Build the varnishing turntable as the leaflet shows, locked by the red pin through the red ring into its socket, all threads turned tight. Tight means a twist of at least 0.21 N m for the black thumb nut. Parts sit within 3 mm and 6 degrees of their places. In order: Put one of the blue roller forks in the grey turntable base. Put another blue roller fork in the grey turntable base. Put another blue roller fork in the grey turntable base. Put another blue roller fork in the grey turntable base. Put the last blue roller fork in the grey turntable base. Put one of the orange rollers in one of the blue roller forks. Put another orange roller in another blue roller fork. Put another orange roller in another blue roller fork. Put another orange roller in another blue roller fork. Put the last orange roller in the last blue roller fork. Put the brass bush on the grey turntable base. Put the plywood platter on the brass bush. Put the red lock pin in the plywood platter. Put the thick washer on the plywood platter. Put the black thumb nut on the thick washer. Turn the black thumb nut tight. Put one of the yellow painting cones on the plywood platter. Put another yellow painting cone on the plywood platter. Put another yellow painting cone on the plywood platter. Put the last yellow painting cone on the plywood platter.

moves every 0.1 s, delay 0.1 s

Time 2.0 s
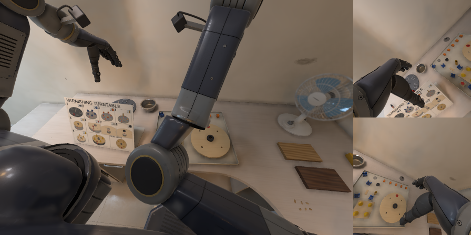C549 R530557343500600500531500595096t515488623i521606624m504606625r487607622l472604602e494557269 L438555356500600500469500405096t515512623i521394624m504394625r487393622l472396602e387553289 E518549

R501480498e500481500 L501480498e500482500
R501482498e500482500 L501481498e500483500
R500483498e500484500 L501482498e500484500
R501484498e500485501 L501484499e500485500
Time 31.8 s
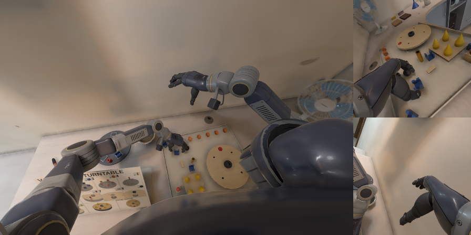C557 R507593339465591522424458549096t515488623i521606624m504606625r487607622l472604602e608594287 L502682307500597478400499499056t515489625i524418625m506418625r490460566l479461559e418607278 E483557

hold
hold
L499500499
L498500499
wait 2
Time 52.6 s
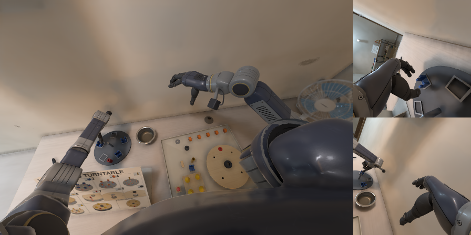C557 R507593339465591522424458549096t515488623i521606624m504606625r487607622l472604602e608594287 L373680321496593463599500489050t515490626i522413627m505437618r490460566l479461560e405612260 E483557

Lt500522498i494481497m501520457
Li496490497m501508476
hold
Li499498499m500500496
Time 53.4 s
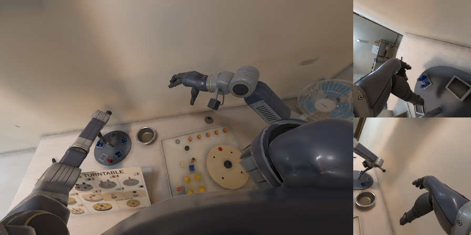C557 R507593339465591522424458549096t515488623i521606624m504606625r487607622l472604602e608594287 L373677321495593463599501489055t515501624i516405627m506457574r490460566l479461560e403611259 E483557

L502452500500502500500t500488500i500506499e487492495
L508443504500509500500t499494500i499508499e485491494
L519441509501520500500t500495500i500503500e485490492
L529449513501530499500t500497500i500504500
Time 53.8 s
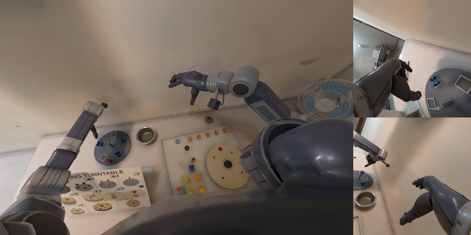C557 R507593339465591522424458549096t515488623i521606624m504606625r487607622l472604602e608594287 L377654323490593465597501474040t515491625i515415626m506457574r490460566l479461560e397607255 E483557

L537462515501535499500t500498500
L542474515502538498500t500494500i500507500m500500498r500499499l500499499
L545482514502538498500t500500499i500501500m501500500r500499500l500499500e493498490
L548487511501538498500t500494500i500506500m500500499r500500499l500500499e493497491
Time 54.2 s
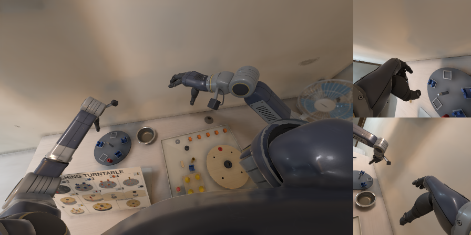C557 R507593339465591522424458549096t515488623i521606624m504606625r487607622l472604602e608594288 L396640331474594479563501423034t515487624i515418626m506457574r490460565l479460559e394606251 E483557

L551490508501538497500t500502500i500499500m500500501r500500501l500500501e495498491
L553493505501538497500e496499491
L554496501501538497500e496499492
L555497497501538497500t500502500e496498493
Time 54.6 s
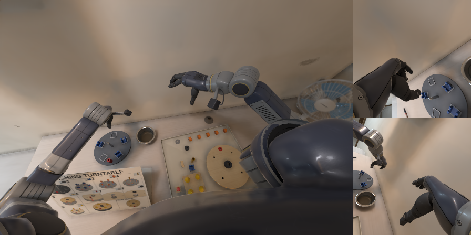C557 R507593339465591522424458549096t515488623i521606624m504606625r487607622l472604602e608594288 L419638333470595497511500401035t515488624i515418626m506457574r490460566l478460560e392605247 E483557

L556499494500538496500e496496495
L556500491499537496500e495494498
L557501487499537497500e495493502
L556502482499538497500e494491503
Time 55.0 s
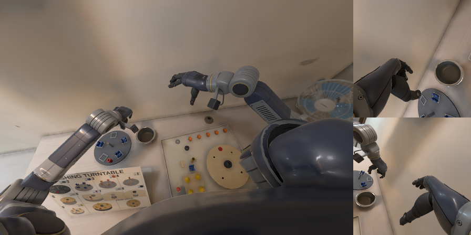C557 R507593339465591522424458549096t515488623i521606624m504606625r487607622l472604602e608594288 L441638330475596509463499407036t515489624i515418626m506457574r490460566l478460560e390603247 E483557

L555503478499538497500e494489506
L552504474498537497500e494488509
L550505470498537497500e496487513
L548506468498537497500
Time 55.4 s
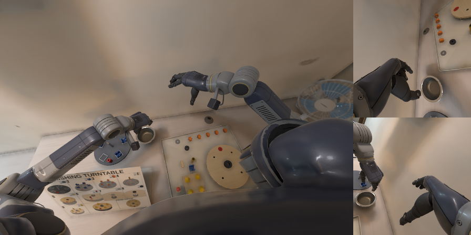C557 R507593339465591522424458549096t515488623i521606624m504606625r487607622l472604602e608594288 L464640320486597519419499442036t515489624i515418626m506457574r490460566l478460560e387598250 E483557

L546506466497537498500
L543507463497538498500
L540508461497538499500
L536508460497538499500
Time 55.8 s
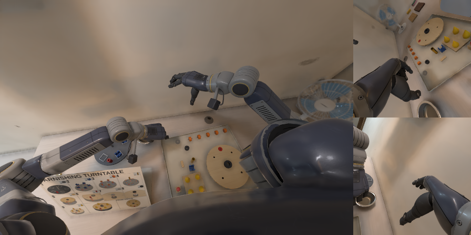C557 R507593339465591522424458549096t515488623i521606624m504606625r487607622l472604602e608594288 L483643304498598520400499495036t515489624i515418626m506457574r490460566l478460560e389593261 E483557

L532509458497538500500
L528509458497538500500
L524510458497538500500
L521510458497538501500e528501530
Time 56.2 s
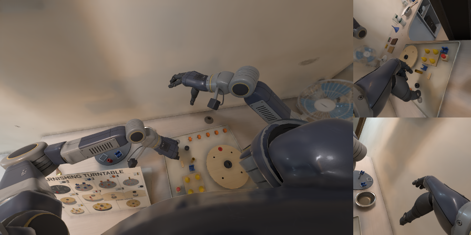C557 R507593339465591522424458549096t515488623i521606624m504606625r487607622l472604602e608594288 L496647286508599514413500550036t515489624i515418626m506457574r490460566l478460560e398594273 E483557

L518510458498538502500e533500531
L514511460498538502500e536502528
L512512462498538501500e540502526
L509513464498538502500
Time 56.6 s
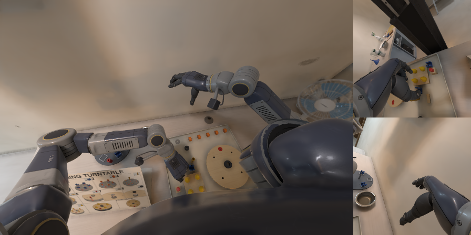C557 R507593339465591522424458549096t515488623i521606624m504606625r487607622l472604602e608594288 L503652269510599505455500589036t515489624i515418626m506457574r490460566l478460560e413594286 E483557

L506513467499539502500
L505513470500539502500
L504514472500538502500e551499515
L503515475500538503500e553498511
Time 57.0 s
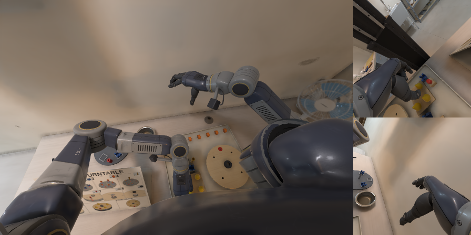C557 R507593339465591522424458549096t515488623i521606624m504606625r487607622l472604602e608594288 L505659254507600498519500598036t515489624i515418626m506457574r490460566l478460560e434594293 E483557

L502516478501538503500e554498506
L503517481501538502500e555499500
L504518483502538501500e554499495
L505519485502538501500e554499490
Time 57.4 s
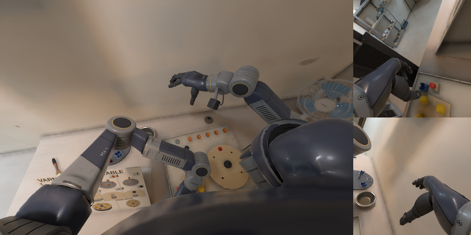C557 R507593339465591522424458549096t515488623i521606624m504606625r487607622l472604602e607594288 L506666247503600497565500576036t515489624i515418626m506457574r490460566l478460560e458594294 E483557

L507520488502538502500e553500485
L508522490502536501500e549501481
L508524491502532500500e542502479
L507523494502524500500
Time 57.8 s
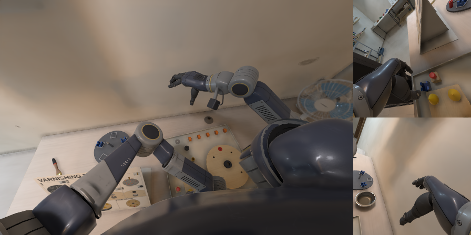C557 R506593340465591522424458549096t515488623i521606624m504606625r487607622l472604602e607594288 L510676243500600499595500532036t515489624i515418626m506457574r490460566l478460560e479595286 E483557

L504522496501514500500
L501516498500506500500
L500507499
hold
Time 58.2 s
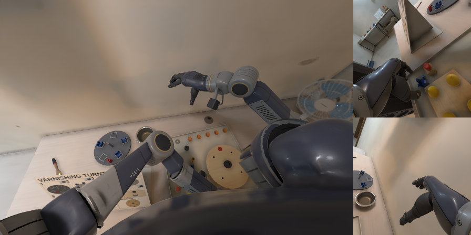C557 R506593340465591522424458549096t515488623i521606624m504606625r487607622l472604602e607594288 L511682243499600500598501519036t515489624i515418626m506457574r490460566l478460560e484597282 E483557

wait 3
L499500499
hold
L499500498
L499500498
hold
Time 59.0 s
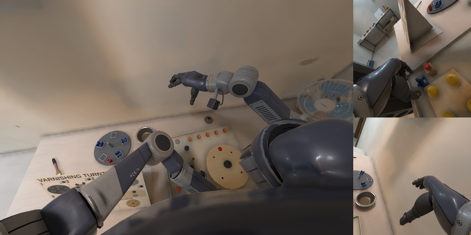C557 R506593340465591522424458549096t515488623i521606624m504606625r487607622l472604602e607594288 L511682242500600500598501519036t515489624i515418626m506457574r490460566l478460560e484597282 E483557

hold
L500506499t500495500i500504500
L500512499
L500514499t500495500i500505500
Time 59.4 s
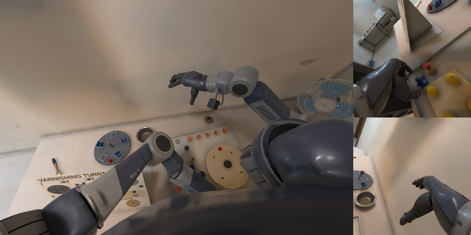C557 R506593340465591522424458549096t515488623i521606624m504606625r487607622l472604602e607594288 L511685242499600500598501520031t515485624i515421626m506457574r490460566l478460560e484598280 E483557

L500513499t500496500i500505500
L499511499t500496500i500506500
L499508499t500496500i500506500
Lt500496500i500506500
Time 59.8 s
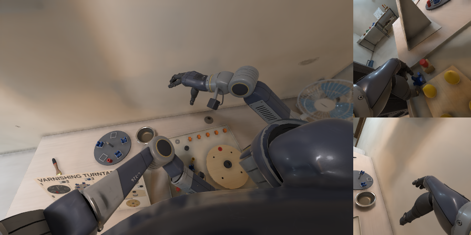C557 R506593340465591522424458549096t515488623i521606624m504606625r487607622l472604602e607594288 L511690242499600500598501520022t515480624i515429626m506457574r490460566l478460560e484601278 E483557

L500501499t500496500i500506500
Lt500496500i500506500
Lt500496500i500506500
Lt500495500i500507500
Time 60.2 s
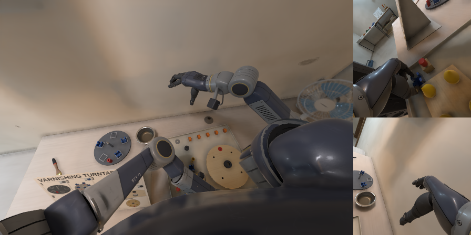C557 R506593340465591522424458549096t515488623i521606624m504606625r487607622l472604602e607594288 L511690242500600500598501519016t515477625i515434626m506457574r490460566l478460560e484601278 E483557

Lt500496499i500505498l500500499
Lt500491498i501510497m500500497r500500498l501500498
L499499499t501485496i502514495r500500497l501500497
L499492499m500500497r500500497
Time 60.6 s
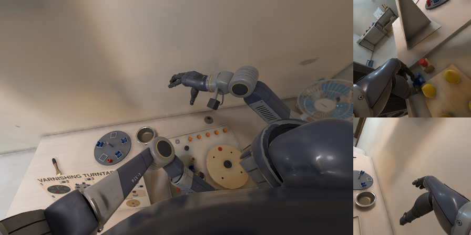C557 R506593340465591522424458549096t515488623i521606624m504606625r487607622l472604602e607594288 L511690242500600500598501520015t515476624i515436625m506456572r490460564l479460558e484601278 E483557

L499484500t501484496i502515495m500500497r500500497l501500497e500490508
L500474502501499499500m500500497r500500497e498485513
L500466506501496500500m500500497r500500497l500500498e493483517
L499461518501488500500m500500497r500500497l500500498e482482523
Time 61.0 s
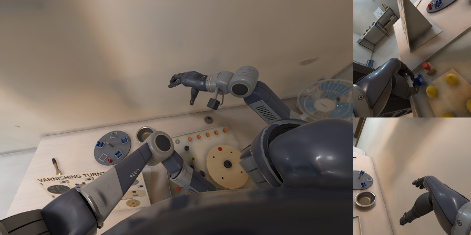C557 R506593340465591522424458549096t515488623i521606624m504606625r487607622l472604602e607594288 L511679244500600500598500522014t515475624i515436625m506456569r490460561l479460555e483595284 E483557

L497460531501480500500e470481528
L492464540501475500500m500500497r500499497l500499498e460483528
L488470544501472500500e454485524
L483475545502470500500m500500497l500499498e450486520
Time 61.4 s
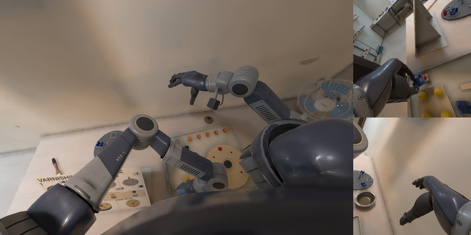C557 R506593340465591522424458549096t515488623i521606624m504606625r487607622l472604602e607594288 L508664260500600502584499555014t515475624i515436625m507456565r490459557l479459552e466588295 E483557

L478479543502470500500e448488515
L472482541502471500500m500499498r499499499l500499499e445489510
L468484540502471500500e444491504
L463487538502471501500e443493498
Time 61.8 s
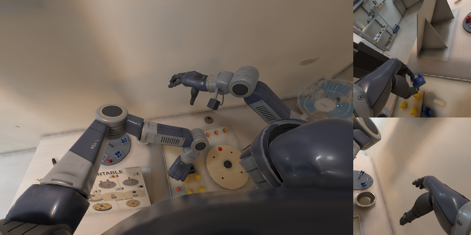C557 R507593339465591523424458549096t515488623i521606624m504606625r487607622l472604602e608594288 L495655281499600505547496588015t515475624i515436625m507455562r490458556l478458551e442583300 E483557

L458488535501471501500r500498499e443492493
L454490532501472501500e443492488
L451492529502473501500e445492483
L448494525502473502500e448493478
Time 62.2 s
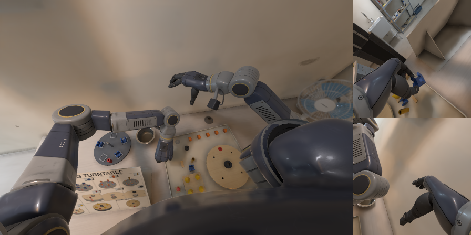C557 R507593339465591522424458549096t515488623i521606624m504606625r487607622l472604602e608594287 L478651294496600505511495599015t515475624i515436625m507455562r490457556l478458551e417579294 E483557

L445496522501473502500e451494474
L443498518501474501500e454494470
L441499515501475501500e458495467
L439501512501476502500e463495466
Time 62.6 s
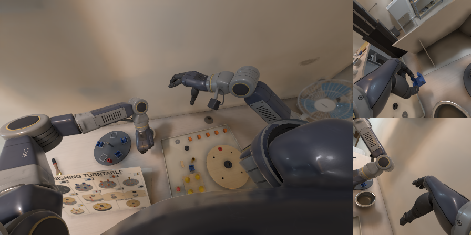C557 R507593339465591522424458549096t515488623i521606624m504606625r487607622l472604602e608594287 L453650303493600504472494596015t515475624i515436625m507455562r490457556l478458551e397577281 E483557

L439503508501476502500e468497465
L439505505500476502500e473499465
L439507503500477502500e478500467
L439510500500478502500e482501469
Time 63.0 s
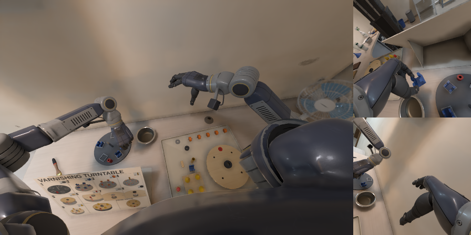C557 R507593339465591522424458549096t515488623i521606624m504606625r487607622l472604602e608594287 L423653306489599501437492577015t515475624i515436625m507455562r490457556l478458551e385576266 E483557

L439513498501479502500e486503471
L441519496501479502500e491508476
L443524494500480501500e495510481
L449532492500483501500e500514489
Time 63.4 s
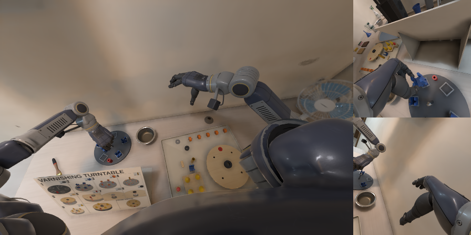C557 R507593339465591523424458549096t515488623i521606624m504606625r487607622l472604602e608594288 L400661304488599498418491556015t515475624i515436625m507455562r490457556l478458551e380579255 E483557

L457538492500486502500e505519497
L473541494500491501500e510522505
L488539497500496501500e513521511
L497531499e513517512
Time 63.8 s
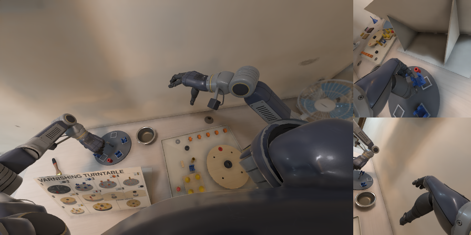C557 R507593339465591523424458549096t515488623i521606624m504606625r487607622l472604602e608594288 L387680302487599495410491544015t515475624i515436625m507455562r490457556l478458551e384588255 E483557

L501522500e511512509
L502511500
L501503499
hold
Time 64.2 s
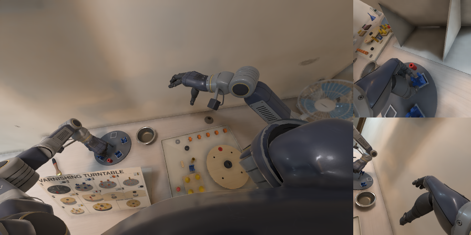C557 R507593339465591522424458549096t515488623i521606624m504606625r487607622l472604602e608594287 L387684302487599495411490544015t515475624i515436625m507455562r490457556l478458551e387591258 E483557

hold
hold
hold
L501499500
hold
L501499500
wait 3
L501498497499501500500
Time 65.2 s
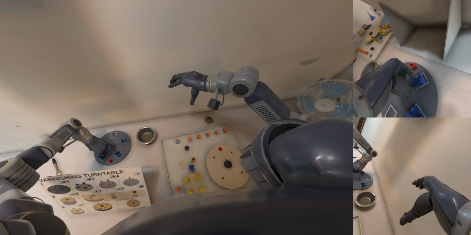C557 R507593339465591522424458549096t515488623i521606624m504606625r487607622l472604602e608594287 L387684302486599495411490544015t515475624i515436625m507455562r490457556l478458551e387591258 E483557

L502499496497502501500
L502502497498502501500
L501506498
L501506499
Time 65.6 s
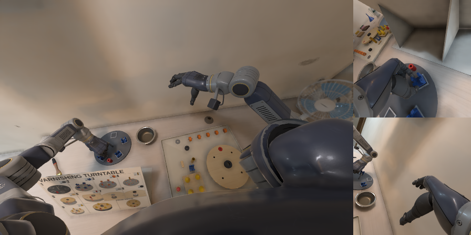C557 R507593339465591522424458549096t515488623i521606624m504606625r487607622l472604602e608594287 L387685301486599493412490546015t515475624i515436625m507455562r490457556l478458551e388592259 E483557

L501504499
L502502500500500499500
L502501500501500498500
L501501499502500495500
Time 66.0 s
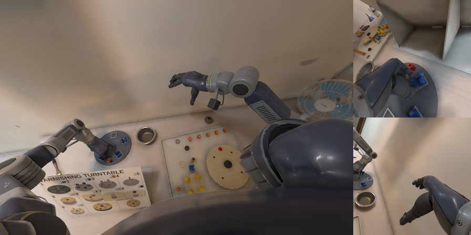C557 R507593339465591522424458549096t515488623i521606624m504606625r487607622l472604602e608594287 L388687302487599493412491546015t515475624i515436625m507455562r490457556l478458551e389593260 E483557

L499501498503500493500
L497502498503500492500
L497503498502500493500
hold
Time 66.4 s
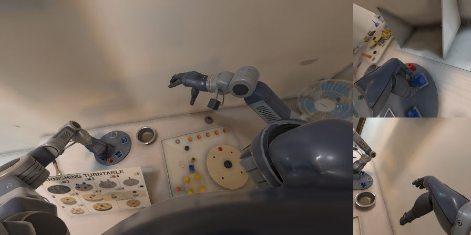C557 R507593339465591522424458549096t515488623i521606624m504606625r487607622l472604602e608594288 L387688301498600497411499546015t515476624i515436625m507455562r490457556l478458551e391595261 E483557

hold
hold
hold
hold
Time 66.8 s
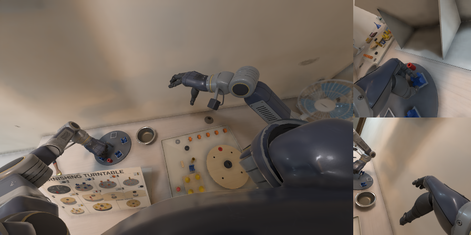C557 R507593339465591522424458549096t515488623i521606624m504606625r487607622l472604602e608594287 L387688301498600497411500546015t515476624i515436625m507455562r490457556l478458551e391596261 E483557

Lt500488497i502511497
Lt500496499i501504499
Lt500501500i500499500
Lt500502500i500498500
Lt500503500i500497500
Lt500504500i500496500
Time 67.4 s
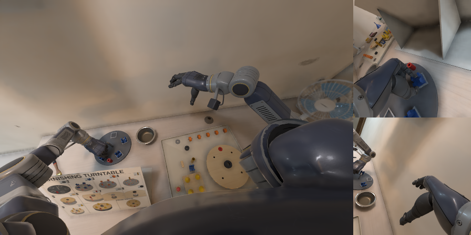C557 R507593339465591522424458549096t515488623i521606624m504606625r487607622l472604602e608594287 L387688301498600497411500546019t515478624i515433625m507455562r490457556l478458551e391596261 E483557

Lt500511500i500487500m500501505r500502504l500502504
Li500486500m500501506l500501503
Lm500500507r500502507l501502505
Lt500502500m500500506r500500504l501500503
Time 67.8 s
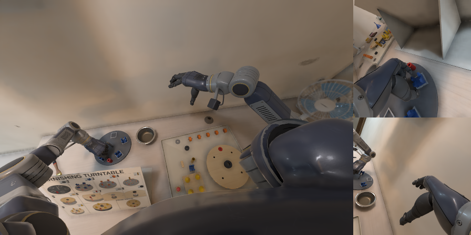C557 R507593339465591522424458549096t515488623i521606624m504606625r487607622l472604602e608594287 L387688301498600497411500546036t515489624i515420625m507456570r490459562l478460556e391596261 E483557

Lm500500505r500500504l500500503
Li500498500l500500502
L501499498m500500502r500500502
Li500497500r500500502l500500501
Ll501500501
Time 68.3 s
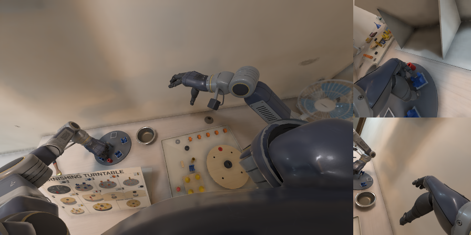C557 R507593339465591522424458549096t515488623i521606624m504606625r487607622l472604602e608594287 L387688301498600497411500546036t515489624i515419626m507456574r490459566l478460559e391596261 E483557

L501498499r500501501
L501495499i500496500
L500487499l500501501
L500477498i500499500
L500465499i500501500e482480486
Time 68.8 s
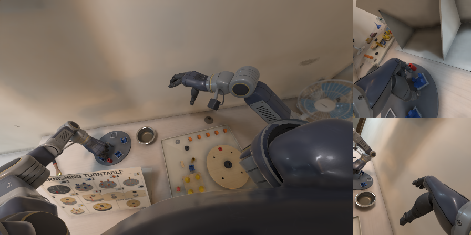C557 R507593339465591522424458549096t515488623i521606624m504606625r487607622l472604602e608594287 L387683301498600497411500546038t515489624i515416626m507456574r490460566l479461560e387593258 E483557

L501456499i500502500e481475485
L506447503501497499500e482474483
L513444507501492499500e484475483
L524449514500486499500
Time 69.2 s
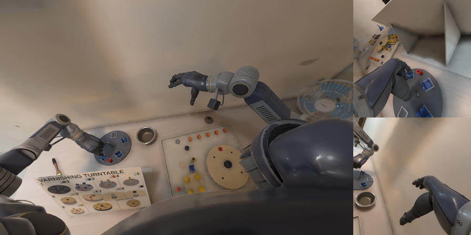C557 R507593339465591522424458549096t515488623i521606624m504606625r487607622l472604602e608594287 L390661303498600498409499541037t515489624i515418626m507456574r490460566l479461560e379582250 E483557

L534458520501480499500
L541468525502475499500e496495491
L543476527502473499500e498497493
L544484527502472499500e499500495
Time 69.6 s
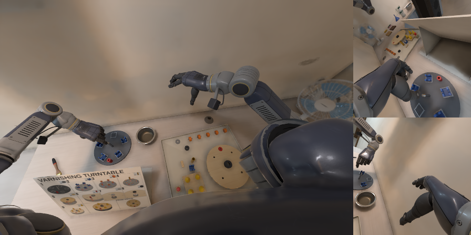C557 R507593339465591522424458549096t515488623i521606624m504606625r487607622l472604602e608594288 L404647312499600500401499513037t515489624i515418626m507456574r490460566l479461560e377578246 E483557

L544489527502471500500e500503497
L544493526502470500500e501504499
L543496525503469500500e501500503
L542499523503469501500e500494507
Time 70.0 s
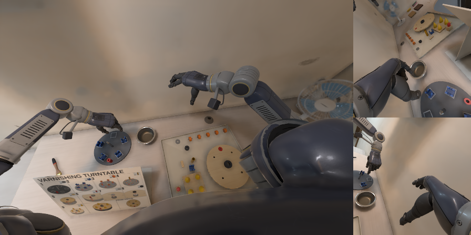C557 R507593339465591522424458549096t515488623i521606624m504606625r487607622l472604602e608594288 L422643324499600501405499470037t515489624i515418626m507456574r490460566l479461560e377578246 E483557

L541501521503470501500e501488516
L538502518503472501500
L534503514503474501500e506493522
L532505511502475501500e510515518
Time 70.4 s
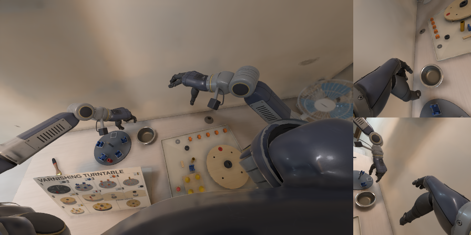C557 R507593339465591522424458549096t515488623i521606624m504606625r487607622l472604602e608594288 L439643332496600503426499433037t515489624i515418626m507456574r490460566l479461560e378573254 E483557

L532506509502475501500e516534516
L531506507502473502500e521540517
L532507505502471502500e527538522
L534509503502469502500
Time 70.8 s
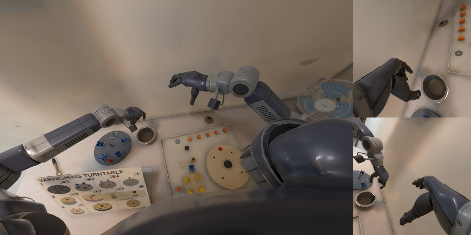C557 R507593339465591522424458549096t515488623i521606624m504606625r487607622l472604602e608594288 L452646336493600503457499410037t515489624i515418626m507456574r490460566l479461560e387588261 E483557

L535510500501468503500
L534511495501468503500
L533513491500468503500e549525529
L533514487500469503500e553520528
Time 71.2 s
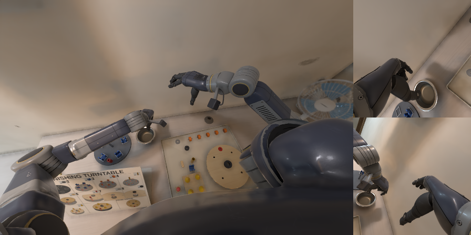C557 R507593339465591522424458549096t515488623i521606624m504606625r487607622l472604602e608594287 L467650335490599500503500400037t515489624i515418626m507456574r490460566l479461560e405602273 E483557

L533515483499469503500e555516525
L533515479499469503500e556512522
L534515476499469502500e557510516
L534515473499470502500
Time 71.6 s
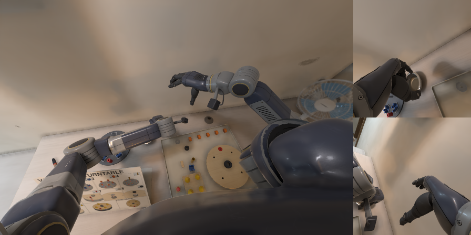C557 R507593339465591522424458549096t515488623i521606624m504606625r487607622l472604602e608594287 L481656328488599493548500412037t515489624i515418626m507456574r490460566l479461560e429608282 E483557

L533515471499470502500
L533517468499470502500e553506499
L534518466498471501500e549492507
L535517465498472501500e546484510
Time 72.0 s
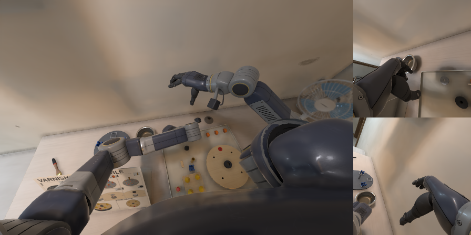C557 R507593339465591522424458549096t515488623i521606624m504606625r487607622l472604602e608594288 L496664315490598486582500442037t515489624i515418626m507456574r490460566l479461560e452609284 E483557

L535517465499472500500e546489501
L535518464499472500500e544497490
L534519464498473500500
L531519465498475499500
